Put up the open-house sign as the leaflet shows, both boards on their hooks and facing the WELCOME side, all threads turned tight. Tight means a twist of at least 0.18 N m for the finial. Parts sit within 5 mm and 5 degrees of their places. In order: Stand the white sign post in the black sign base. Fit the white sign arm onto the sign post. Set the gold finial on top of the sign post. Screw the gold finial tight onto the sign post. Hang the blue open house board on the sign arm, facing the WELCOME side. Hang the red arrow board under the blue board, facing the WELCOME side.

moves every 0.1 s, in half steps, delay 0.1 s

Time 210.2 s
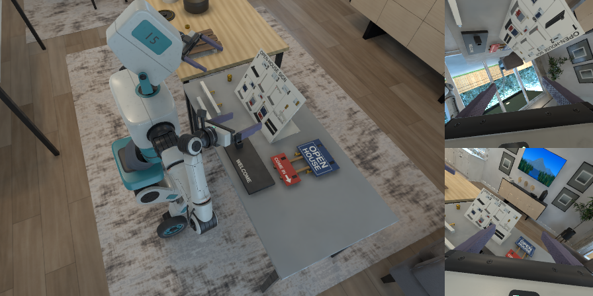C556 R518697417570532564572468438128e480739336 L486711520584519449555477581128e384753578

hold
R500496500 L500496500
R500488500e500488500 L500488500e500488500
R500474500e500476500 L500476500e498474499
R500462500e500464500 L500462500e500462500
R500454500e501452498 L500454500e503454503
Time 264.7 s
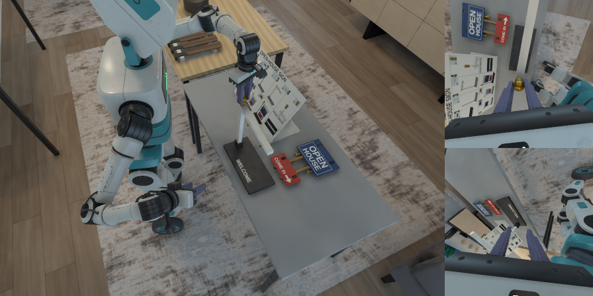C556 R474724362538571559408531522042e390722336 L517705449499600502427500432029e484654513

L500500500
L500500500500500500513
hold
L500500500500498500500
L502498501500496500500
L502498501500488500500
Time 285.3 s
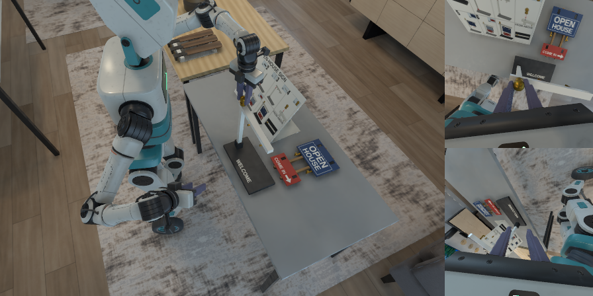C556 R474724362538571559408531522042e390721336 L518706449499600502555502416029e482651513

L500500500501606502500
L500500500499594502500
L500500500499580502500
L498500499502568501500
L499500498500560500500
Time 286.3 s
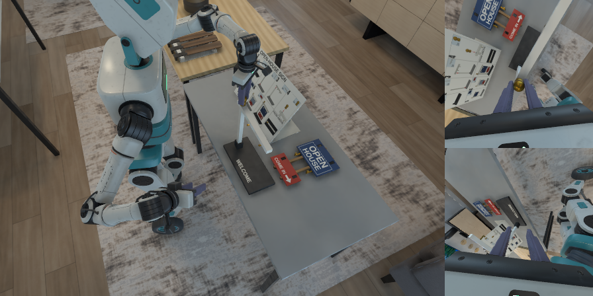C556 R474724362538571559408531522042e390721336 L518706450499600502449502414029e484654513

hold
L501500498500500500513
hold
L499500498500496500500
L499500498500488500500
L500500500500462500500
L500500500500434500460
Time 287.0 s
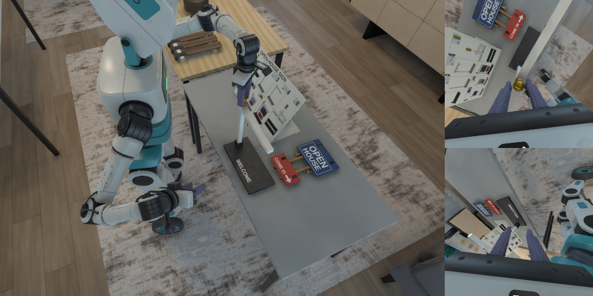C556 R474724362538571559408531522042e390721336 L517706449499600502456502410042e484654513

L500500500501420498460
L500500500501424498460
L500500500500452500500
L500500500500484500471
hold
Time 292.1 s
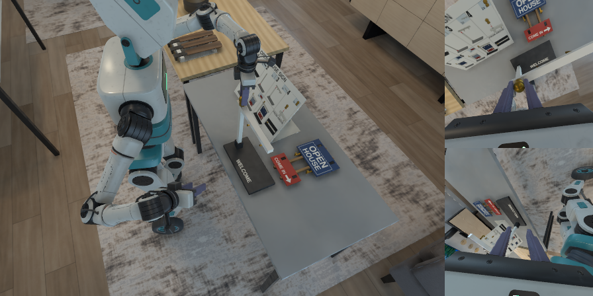C556 R474724362538571559408531522042e390722336 L518705449499600503509503400029e483652513

L500500500499534502500
L500500500499538502500
L499500498500534500500
L499500498500530500500
L501500498500526500500
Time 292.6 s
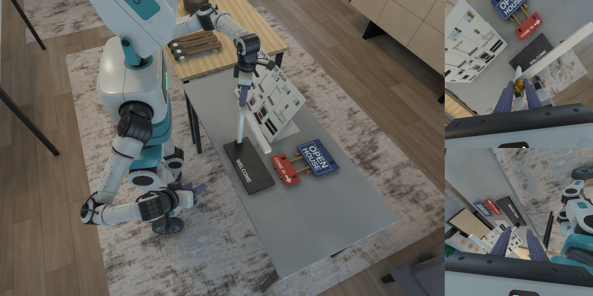C556 R474724362538571559408531522042e390722336 L517705449499600502480502402029e483653513

L500500500500520500500
L500500500500512500500
hold
hold
L500500500500514500500
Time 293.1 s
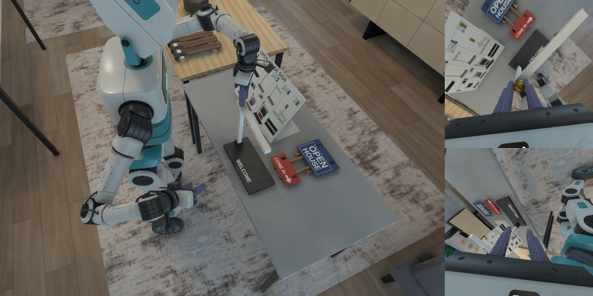C556 R474724362538571559408531522042e390722336 L517705449499600502468502405029e483653513

L500500500499528502500
L500500500499536502500
L501500498500538500500
L499500498500534500500
L498500499499530502500
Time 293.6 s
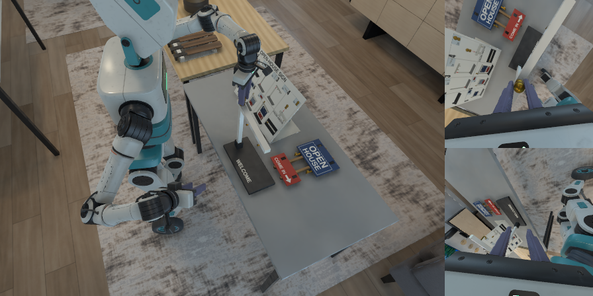C556 R474724362538571559408531522042e390722336 L518705449499600502445502417029e484654512

L500500500499526502500
L500500500500520500500
L501500498500512500500
hold
L500500500
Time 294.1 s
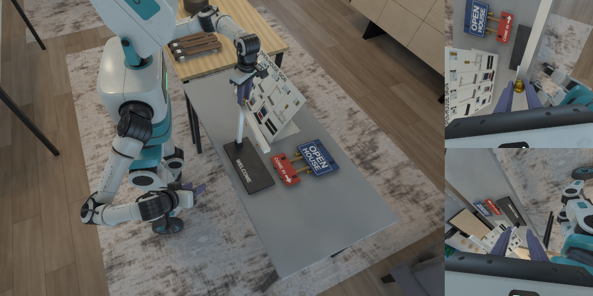C556 R474724362538571559408531522042e390722336 L518705449499600503431501427029e484655512

hold
L500500500498502499513
hold
L498500499500500500500
L498500499500496500500
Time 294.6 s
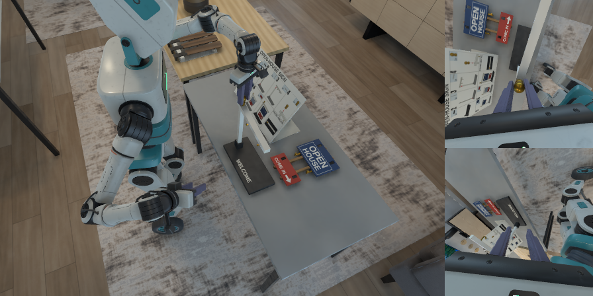C556 R474724362538571559408531522042e390722336 L517705449499600502431501427042e484655513

L500500500500488500500
L500500500501464498500
L500500500501440498500
L500500500501428498500
L500500500500426500460
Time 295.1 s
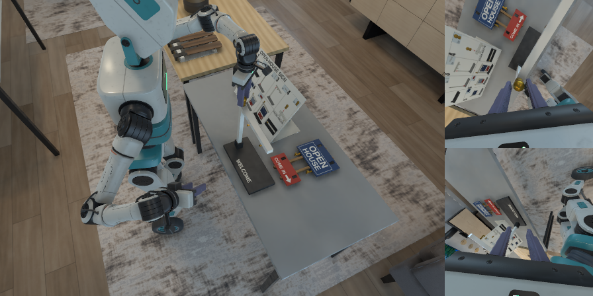C556 R474724362538571559408531522042e390722336 L517706449500600502465502406042e483654513

L500500500500426500460
L500500500501430498460
L500500500499456498500e496488505
hold
L500500500500498500490
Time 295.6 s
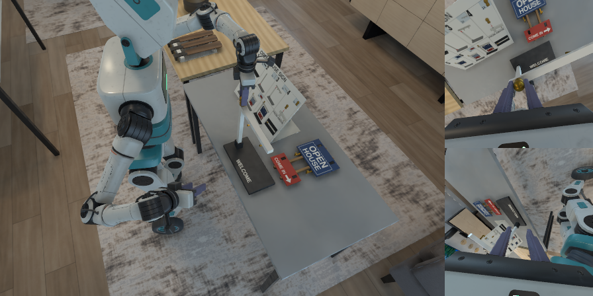C556 R474724362538571559408531522042e390721336 L517706449500600502512502401029e483652513

L500500500500500500490
L500500500500500500490
hold
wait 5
L500500500500512500500
L500500500499526502500
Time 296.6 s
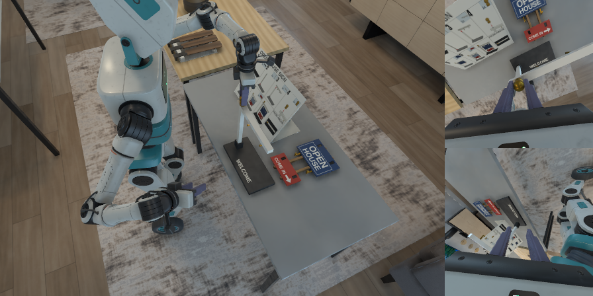C556 R474724362538571559408531522042e390721336 L517706449500600502511502401029e483652513

L500500500499536502500
L500500500500538500500
L501500498500534500500
L501500498500530500500
L501500498500526500500
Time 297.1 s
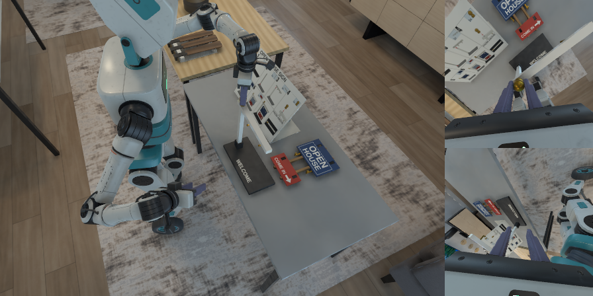C556 R474724362538571559408531522042e390721336 L517706449499600502481502402029e483653513

L498500499500520500500
L498500499500512500500
hold
hold
L501500498499524502500
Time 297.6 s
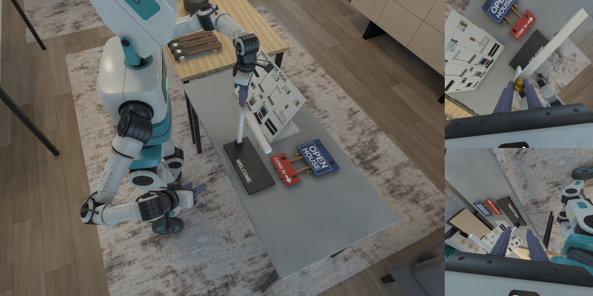C556 R474724362538571559408531522042e390721336 L517706449500600502470502405029e483653513

L501500498499548502500
L500500500500552500500
L500500500500544500500
L500500500499536502500
L500500500499530502500
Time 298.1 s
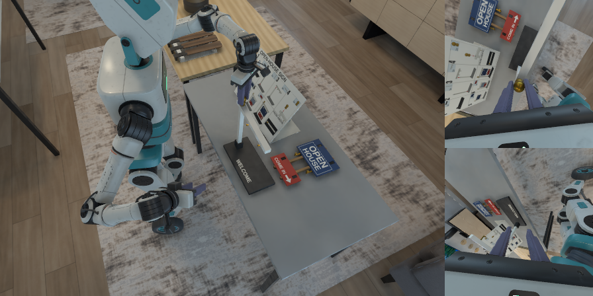C556 R474724362538571559408531522042e390721336 L517706449499600502438501422029e484655513

L501500498500524500500
L499500498500518500500
L498500499500510500500
hold
L500500500
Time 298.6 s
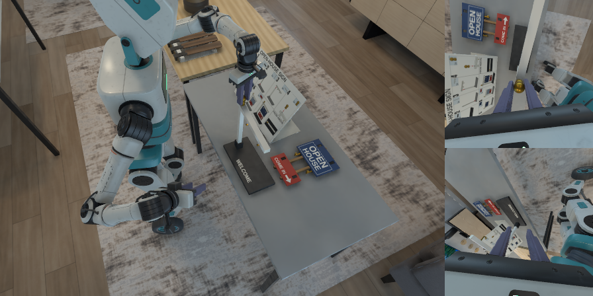C556 R474724362538571559408531522042e390721336 L517706449499600502426501433029e484655513

hold
L500500500500500500513
hold
hold
hold
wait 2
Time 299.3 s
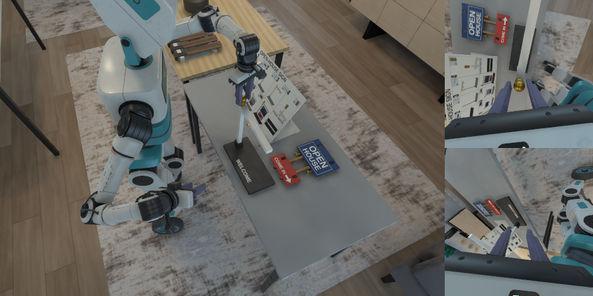C556 R474724362538571559408531522042e390721336 L517706449499600502426501433042e484655513

hold
L500500500500500500514
hold
hold
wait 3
L500480500
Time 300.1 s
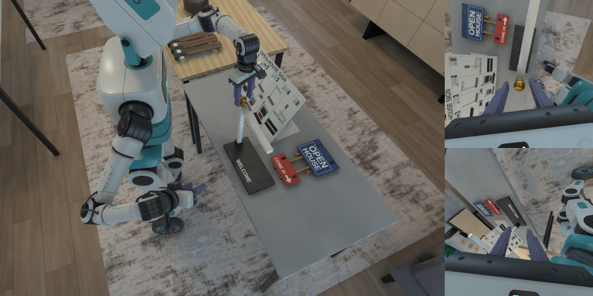C556 R474724362538571559408531522042e390721336 L517706449499600502426501433056e484655513

L500456500
L501434504499498498500
L501426517495496495500
L505442547491488487500
L508468573487478482500
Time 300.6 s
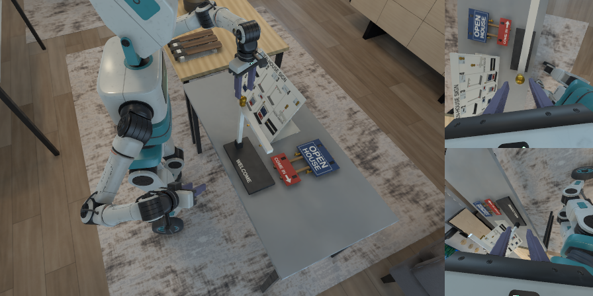C556 R474724362538571559408531522042e390721336 L518691452503600500428502431056e481648517

L510482588483474479500
L510484590484476477500e465504621
L508484588484476477500e456504612
L509484586483476479500
L510482588485476479500
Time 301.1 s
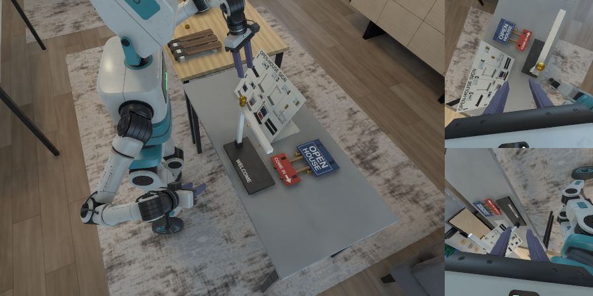C556 R474724362538571560408531522042e390722336 L520686476526596488446503416056e471650550

L510482590485476479500
L510482590484474477500
L510482590484474477500
L508482590485476479500
L510482590485476479500
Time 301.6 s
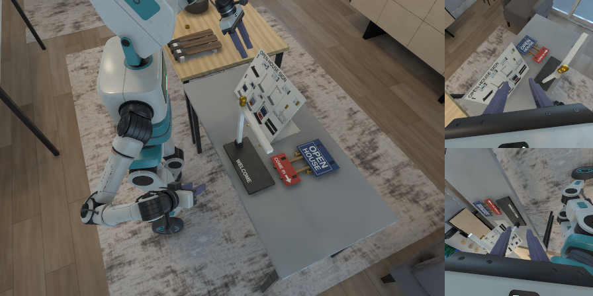C556 R474724362538571559408531522042e390722336 L523681501550585482469499405056e453658572

L509482592486476477500
L507482591484476477500
L507482585485476479500
L508484575487478482500
L507486556492484485500
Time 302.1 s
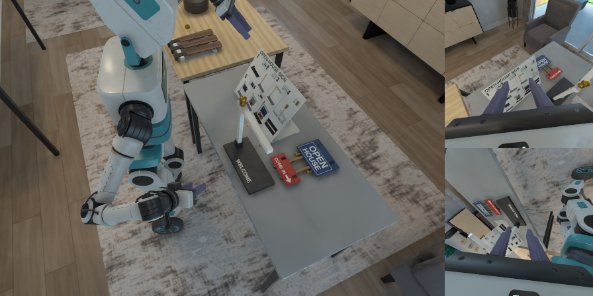C556 R474724362538571559408531522042e390722336 L525676525570570485489489401056e433667584

L504492538495490490500
L502496521
L500498506
hold
hold
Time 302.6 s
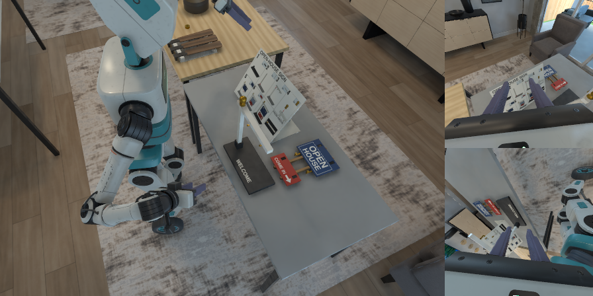C556 R474724362538571559408531522042e390722336 L526674532575565486495485401056e428669586

hold
hold
B500500495
B500500487
B500500478
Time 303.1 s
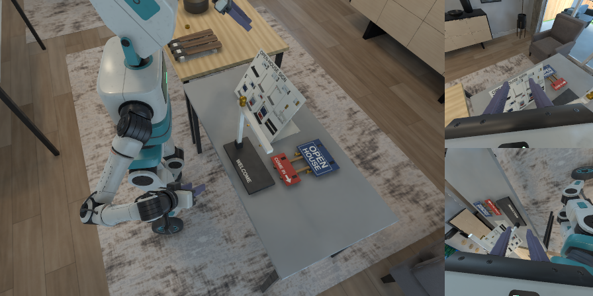C556 R473724361539571559408531524042e388722337 L527674530575565485493485401056e431669585

B500500469
R498500499 L502500499 B500500461
B500500453
L501500498 B500500446
B500500439
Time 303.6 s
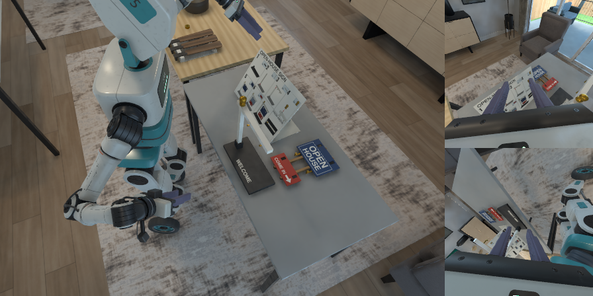C556 R458724351548571552413531538042e371722341 L539674509571565473478485404056e452669579

B500500434
R499500498 B500500429
B500500425
L501500498 B500500422
B500500420
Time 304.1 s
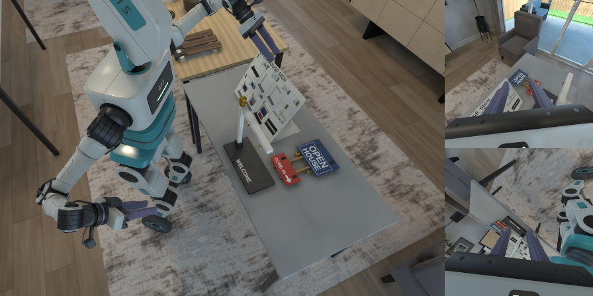C556 R428724340561571536427531561042e342722354 L550674470561565455452485413056e486669561

B500500420
B500500420
B500500421
B500500424
B500500427
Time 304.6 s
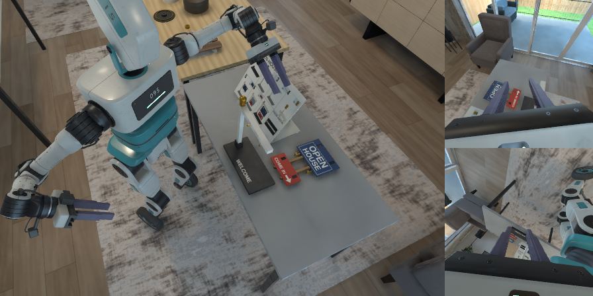C556 R395724338569571517449531580042e316722378 L549674425545565439428485432056e516668531

B500500431
B500500437
L499500502 B500500443
R502500501 B500500450
B500500457
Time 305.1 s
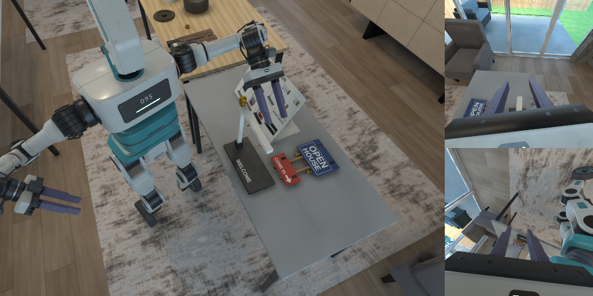C556 R369724343571571500469531590042e302722400 L540674393529565430414485450056e532669503

B500500465
L501500502 B500500474
B500500483
R502500499 L501500502 B500500492
B503500498
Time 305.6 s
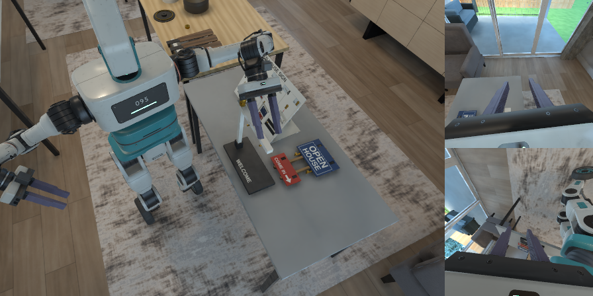C556 R360724347571571494477531592042e298722409 L534674381523565428410485458056e536669492

B510500501
B519500500
B528500500
B537500500
B544500500
